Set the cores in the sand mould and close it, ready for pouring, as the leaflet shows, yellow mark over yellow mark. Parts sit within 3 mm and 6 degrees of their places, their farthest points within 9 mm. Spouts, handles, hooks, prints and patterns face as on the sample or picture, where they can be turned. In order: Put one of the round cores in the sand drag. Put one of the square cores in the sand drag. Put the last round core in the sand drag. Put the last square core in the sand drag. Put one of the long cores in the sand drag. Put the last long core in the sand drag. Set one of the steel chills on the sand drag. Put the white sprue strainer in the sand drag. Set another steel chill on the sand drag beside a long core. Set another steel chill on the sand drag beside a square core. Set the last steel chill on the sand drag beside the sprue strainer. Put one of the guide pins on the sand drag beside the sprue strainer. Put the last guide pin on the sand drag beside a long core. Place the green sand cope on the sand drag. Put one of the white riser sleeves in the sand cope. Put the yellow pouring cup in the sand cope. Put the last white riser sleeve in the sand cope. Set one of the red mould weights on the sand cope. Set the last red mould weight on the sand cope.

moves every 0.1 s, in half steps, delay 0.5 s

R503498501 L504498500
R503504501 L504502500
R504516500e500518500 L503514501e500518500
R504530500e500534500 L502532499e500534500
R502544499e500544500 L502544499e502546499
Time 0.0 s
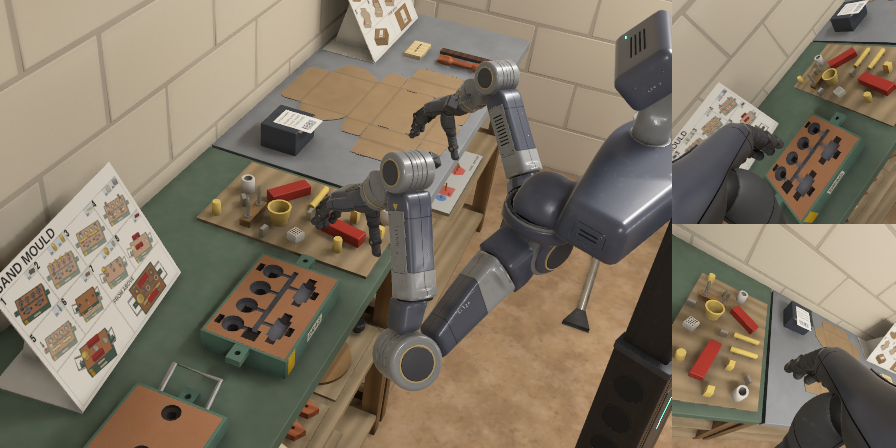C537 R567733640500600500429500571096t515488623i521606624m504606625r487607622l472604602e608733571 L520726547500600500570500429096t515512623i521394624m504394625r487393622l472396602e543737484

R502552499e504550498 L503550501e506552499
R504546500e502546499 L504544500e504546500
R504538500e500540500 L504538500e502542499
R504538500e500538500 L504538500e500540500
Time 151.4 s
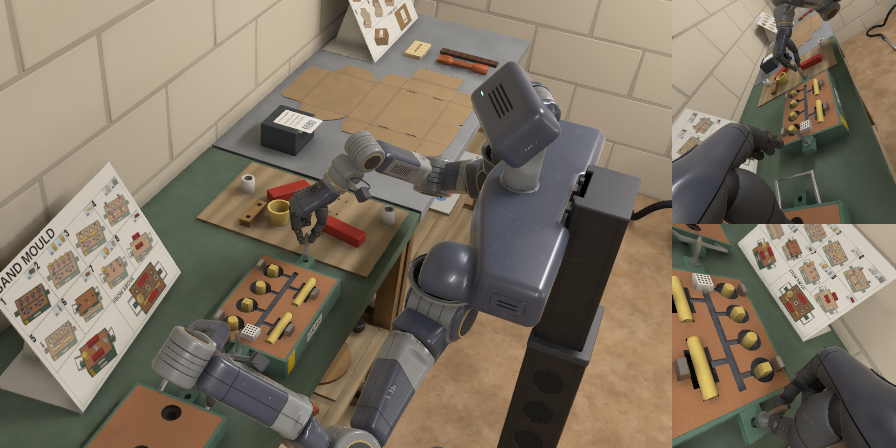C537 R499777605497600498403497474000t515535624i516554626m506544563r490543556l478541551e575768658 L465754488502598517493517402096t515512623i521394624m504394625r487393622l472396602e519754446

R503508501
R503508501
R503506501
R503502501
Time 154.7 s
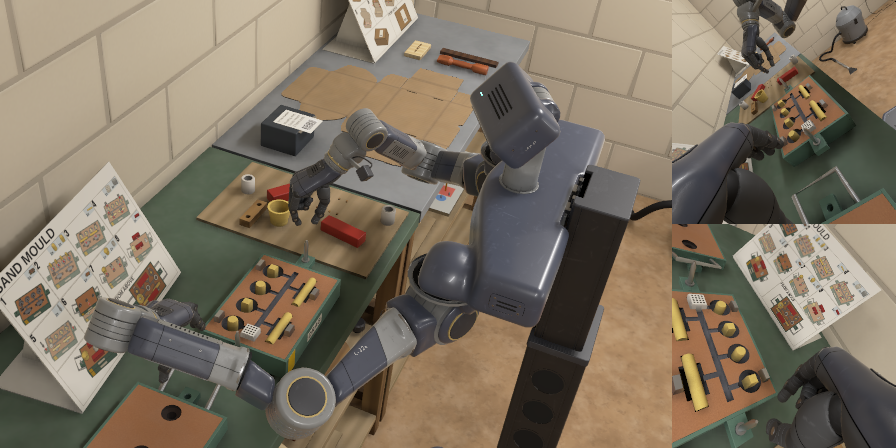C537 R499763605497600498403497475010t515529624i515565625m507543574r490541566l478539560e568759660 L448759502507598516462517409096t515512623i521394624m504394625r487393622l472396602e501736456

Rt500469497i505527497m499554537
Ri507516497m502547515
Rm502526502
hold
hold
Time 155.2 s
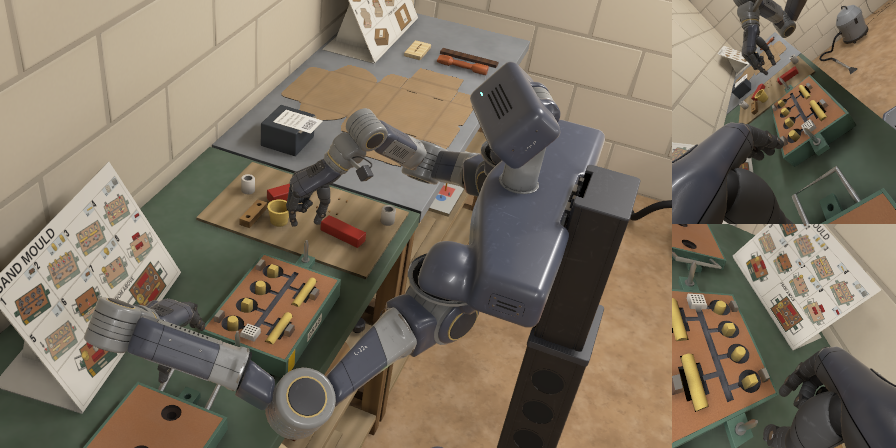C537 R499763605497600498403497475038t515513627i516584628m505549600r490541566l478539560e568759660 L448759502507599516462517409096t515512623i521394624m504394625r487393622l472396602e501736456

hold
hold
hold
B500503500
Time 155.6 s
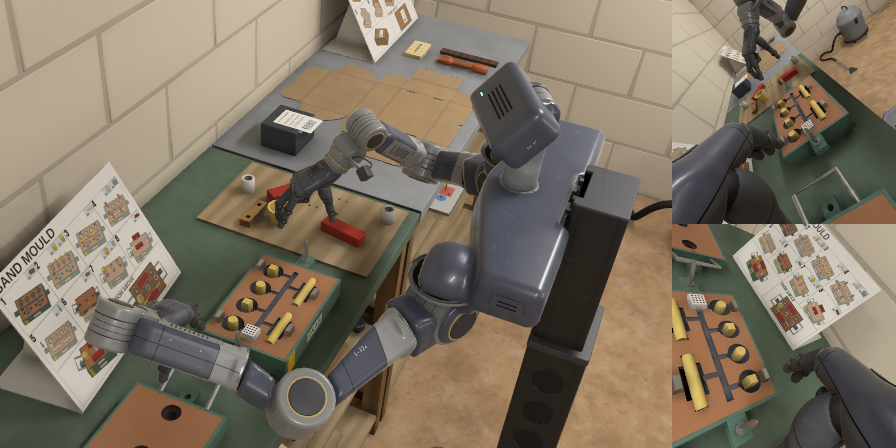C537 R499763605497600498403497475096t515488623i524605624m506604626r490541566l478539560e568759660 L448759502507598516462517409096t515512623i521394624m504394625r487393622l472396602e501736456

B500511500
B500521500
B500531500
B500540500
B500547500
B501553500
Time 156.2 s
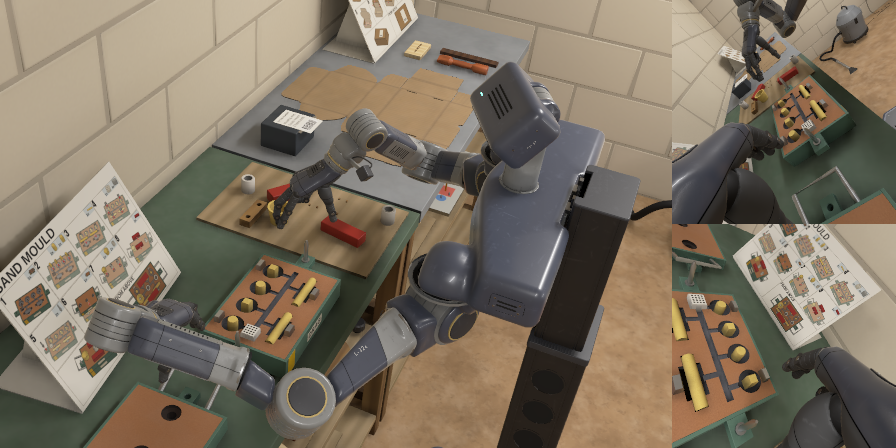C537 R499763604497600498403497475096t515488623i524605624m506606626r490541566l478539560e567759659 L448759502507599515462517409096t515512623i521394624m504394625r487393622l472396602e500736455

B501557499
B500560499
B500561500
B500560500
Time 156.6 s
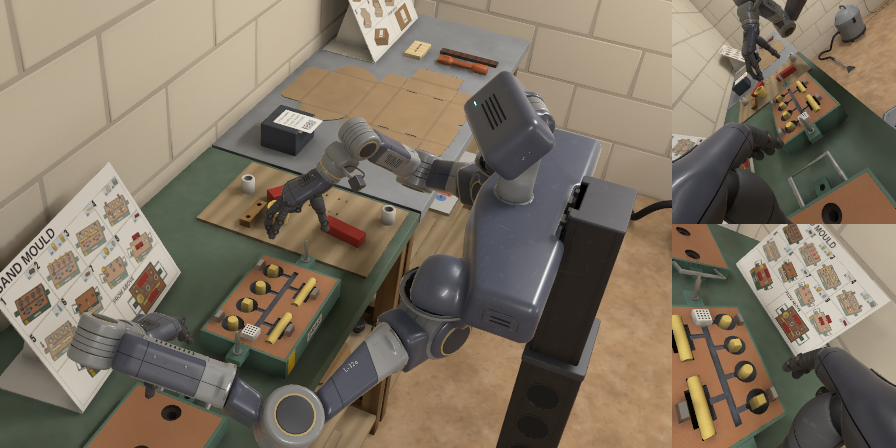C537 R493763591497600497403497475096t515488623i524605624m506606626r490541566l478539560e560759643 L442759488507599515462517409096t515512623i521394624m504394625r487393622l472396602e493736439

B501558500
B501554500
B500549500
B500542499
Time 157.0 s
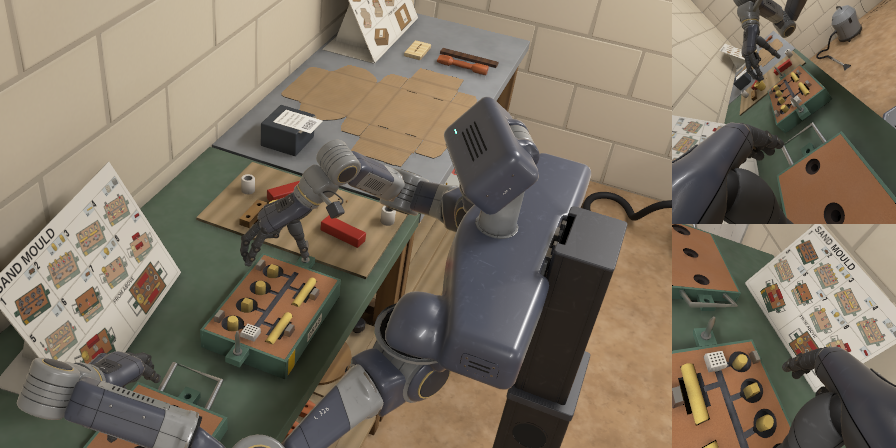C537 R482763567497600498403497475096t515488623i524605624m506606626r490541566l478539560e549759619 L430759465507599516462517409096t515512623i521394624m504394625r487393622l472396602e482736415

B500534499
B500525500
B500516500
hold
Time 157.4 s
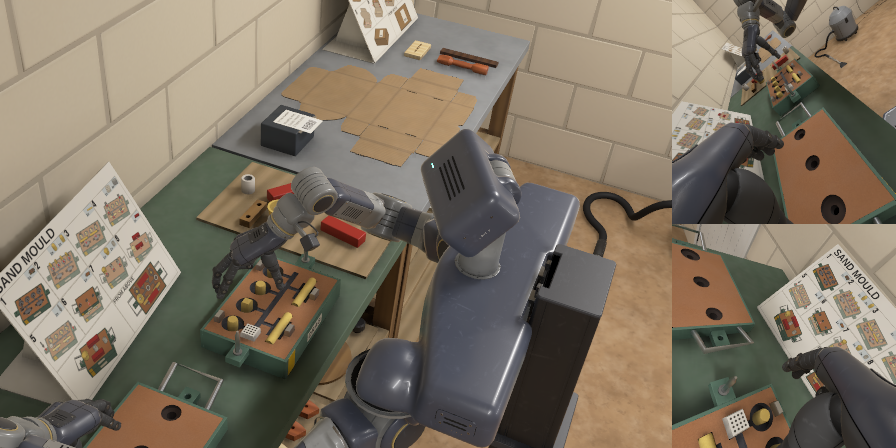C537 R471763544497600498403497475096t515488623i524605624m506606626r490541566l478539560e539759597 L420759441507598516462517409096t515512623i521394624m504394625r487393622l472396602e472736393

hold
hold
hold
hold
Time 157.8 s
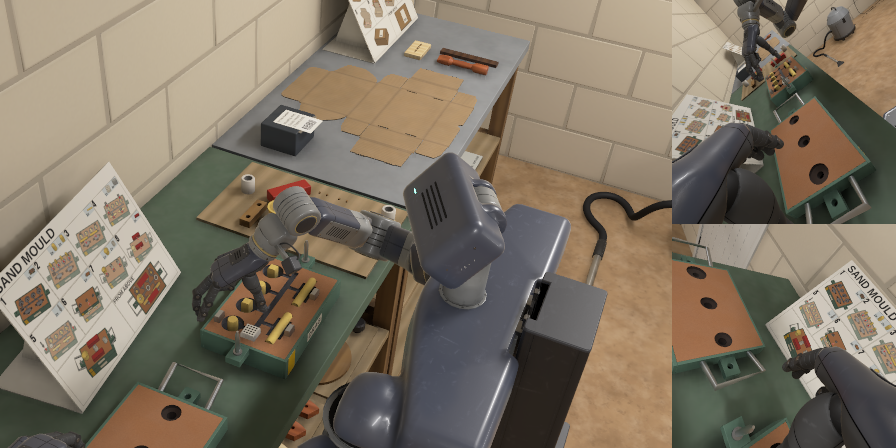C537 R466763531497600498403497475096t515488623i524605624m506606626r490541566l478539560e535759587 L414759429507598516462517409096t515512623i521394624m504394625r487393622l472396602e467736382

hold
hold
hold
hold
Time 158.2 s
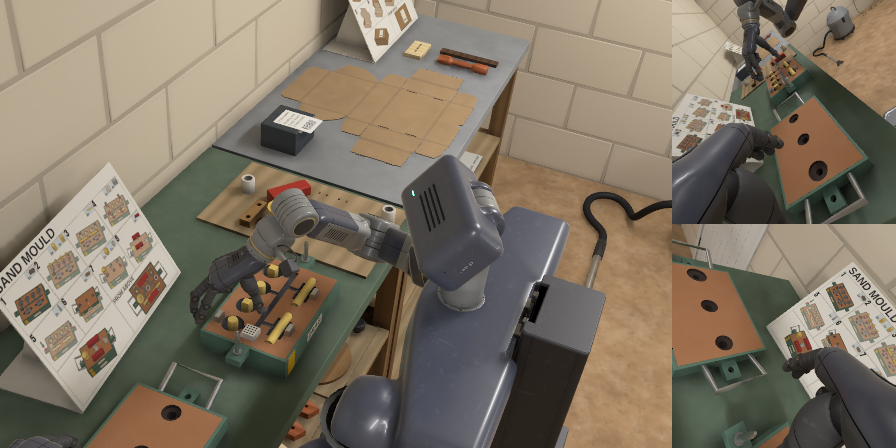C537 R466763532497600497403497475096t515488623i524605624m506606626r490541566l478539560e534759587 L414759430507599515461517409096t515512623i521394624m504394625r487393622l472396602e467736383

hold
hold
hold
hold
